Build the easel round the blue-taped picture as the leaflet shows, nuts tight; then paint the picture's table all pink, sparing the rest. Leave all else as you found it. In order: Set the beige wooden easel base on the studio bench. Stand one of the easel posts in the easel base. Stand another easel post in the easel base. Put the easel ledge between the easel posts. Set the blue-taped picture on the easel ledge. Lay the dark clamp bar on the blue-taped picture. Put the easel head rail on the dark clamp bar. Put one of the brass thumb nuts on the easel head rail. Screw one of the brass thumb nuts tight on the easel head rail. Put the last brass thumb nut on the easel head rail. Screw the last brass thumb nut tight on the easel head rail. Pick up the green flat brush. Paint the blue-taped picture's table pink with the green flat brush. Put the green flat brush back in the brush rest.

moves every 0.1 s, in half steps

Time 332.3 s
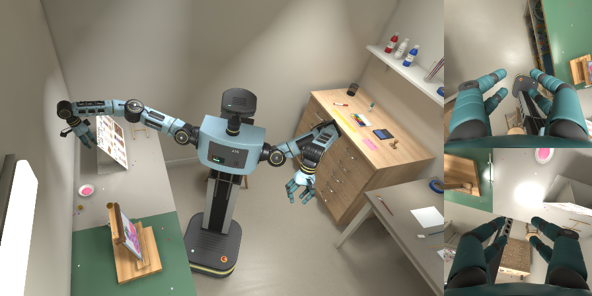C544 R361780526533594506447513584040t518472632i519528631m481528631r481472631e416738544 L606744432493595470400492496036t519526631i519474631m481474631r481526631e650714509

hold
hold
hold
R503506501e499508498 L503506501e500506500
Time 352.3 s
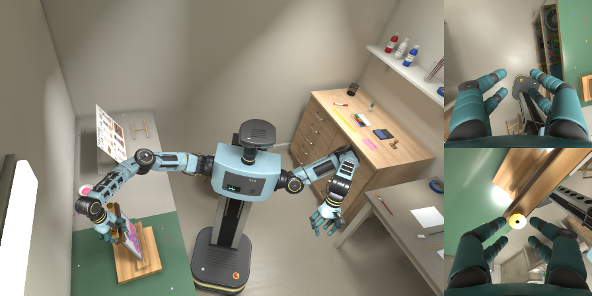C544 R421792406532595506543480588035t519474631i519526631m481525631r481475631e439750470 L632759405495595470401491489036t519526631i519474631m481474631r481526631e671729486

R501498508495484497500e483562499
R497498509496492499500e488544502
hold
hold
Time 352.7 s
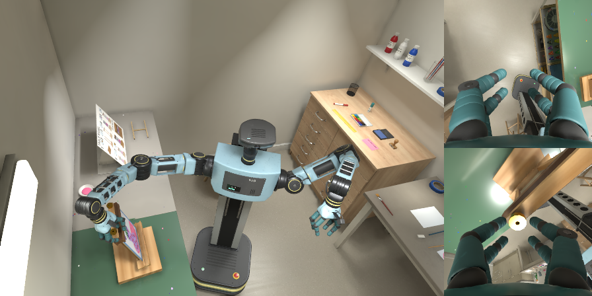C544 R421792407532595506537482591035t519474631i519526631m481525631r481475631e437758471 L631759405495595470401491489036t519526631i519474631m481474631r481526631e671729486

hold
hold
hold
hold
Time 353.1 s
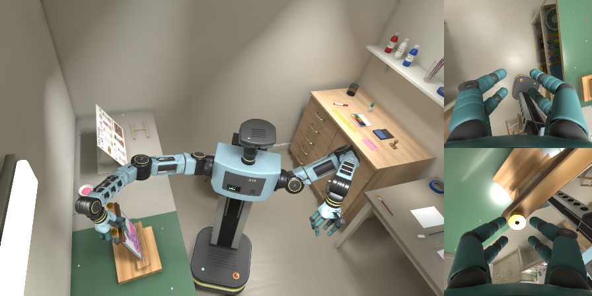C544 R421792407532595506537482591035t519474631i519526631m481525631r481475631e437758470 L631759405495595470401491489036t519526631i519474631m481474631r481526631e671729485

hold
hold
R503498501500504500500
R499496498507526502500
R498496494512546505500e505482496
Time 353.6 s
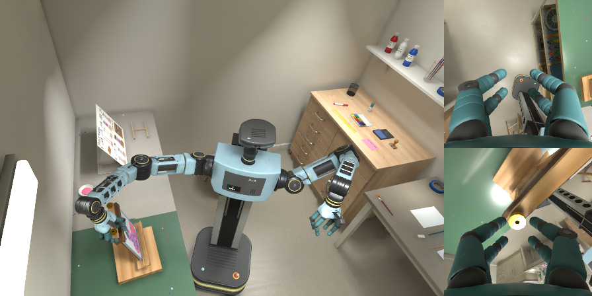C544 R421792407532595505545480587035t519474631i519526631m481525631r481474631e437758470 L631759405495595470401491489036t519526631i519474631m481474631r481526631e671729486

R498496494512542505500
hold
hold
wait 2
R501500504t500511500i500489500m500489500r500511500
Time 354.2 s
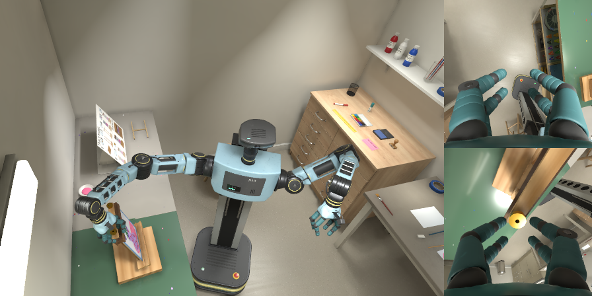C544 R421792406531595505557477579035t519474631i519526631m481525631r481474631e438756470 L631759405495595470401491489036t519526631i519474631m481474631r481526631e671729486

Rt500503499i500495499m500496499r500504499
R501500504t500503500i500497500m500497500r500503500
Ri500495500m500496500r500504500
Rt500499501i500496501m500497501r500503501
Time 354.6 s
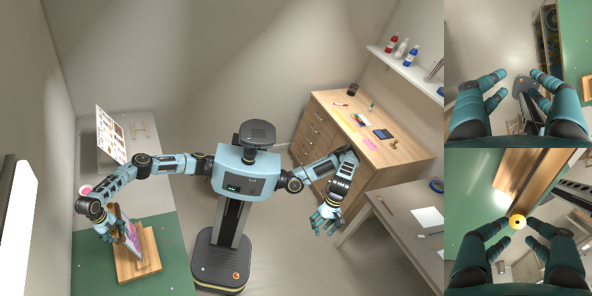C544 R421792406531595505557477579025t519479631i519520631m481520631r481480631e438756470 L631759405495595470401491489036t519526631i519474631m481474631r481526631e671729486

R501498502500504500500t500499500m500496500r500504500e503494501
R498500501503520501500t500501500i500499500m500499500r500501500e501488502
R497500497509540503500t500506499i500492497m500493498r500506498e505482503
R494502494517566507500t500510497i500485494m500487495r500513495e509472501
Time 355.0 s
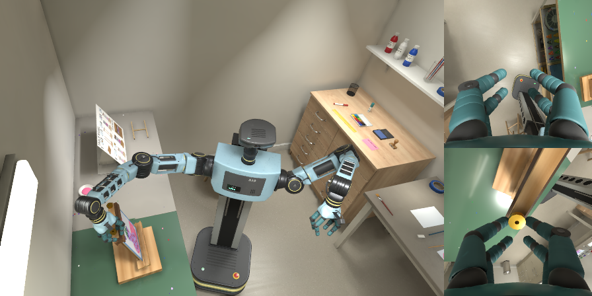C544 R420792406531595503565476572023t519479631i519518631m481516631r481484631e438754471 L632759405495595470401491489036t519526631i519474631m481474631r481526631e671729485

R491502492524588509500t500512496i500482492m500484493r500516493e513468500
R488502495526604510500r500512495e511468501
R487502498526604510500t500512496i500481492m500492497r500508497e509478501
R488502502520584508500
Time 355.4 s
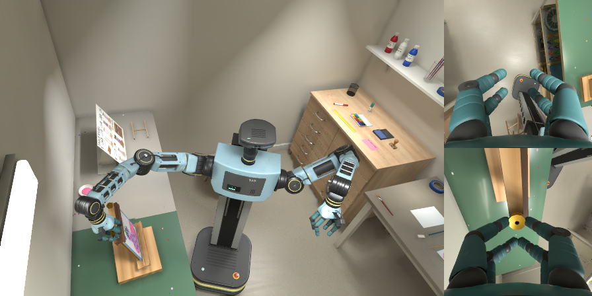C544 R418793404527596501594473520020t519481631i519517631m481506627r481494627e440749471 L632759405495595470401491489036t519526631i519474631m481474631r481526631e671729485

R492500502515560506500
R495500504510542505500
R495500504509536503500
R495500504509536503500
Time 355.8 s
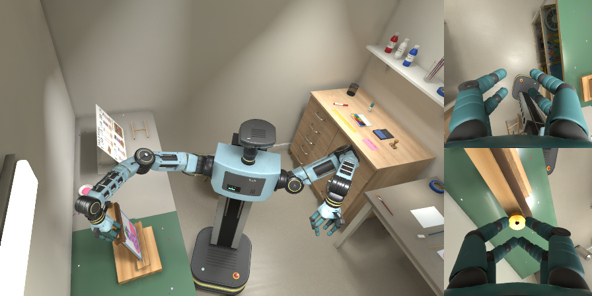C544 R416793404524597501596476486020t519481631i519517631m481506627r481494627e440748471 L631759405495595470401491489036t519526631i519474631m481474631r481526631e671729486

R495500504509540503500
R494500506516560505500
R490500509521584508500
R489500512526600510500
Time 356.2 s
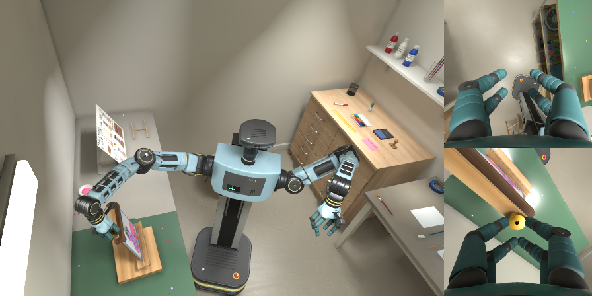C544 R415794405522598502586482452020t519481631i519517631m481506627r481494627e440748471 L631759405495595470401491489036t519526631i519474631m481474631r481526631e671729486

R490500514526606510500
R490500516528608510500
R495498516526604510500
R497498516521584508500
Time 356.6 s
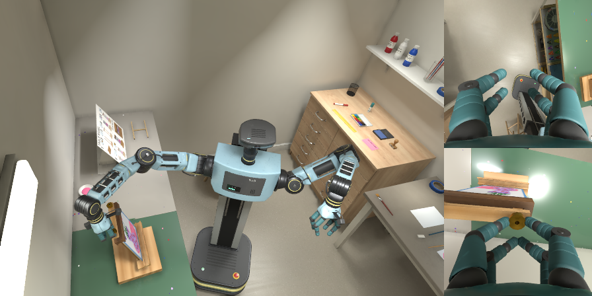C544 R413794407518598506538499408020t519481631i519517631m481506627r481494627e441746471 L631759405495595470401491489036t519526631i519474631m481474631r481526631e671729486

R500498513515560506500
R501498510512544505500
R502498508509538503500
R502498508509536503500
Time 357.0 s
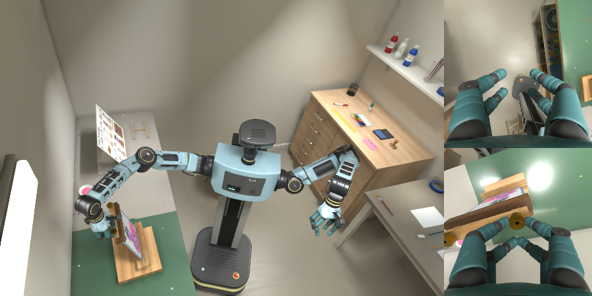C544 R412794409517598509506508400020t519481631i519517631m481506627r481494627e441745471 L631759405495595470401491489036t519526631i519474631m481474631r481526631e671729486

R503498510509540503500
R504496511516560505500
R507496515521584508500
R507496516526600510500
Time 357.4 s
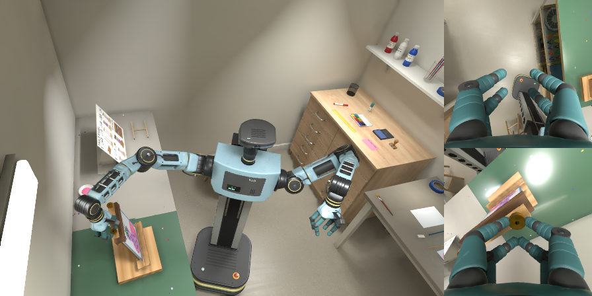C544 R413794410518598512470517406020t519481631i519517631m481506627r481494627e442744470 L631759405495595470401491489036t519526631i519474631m481474631r481526631e671729486

R512494517528606510500
R513494515528608510500
R514494512528608510500e510486492
R516494510529608512500
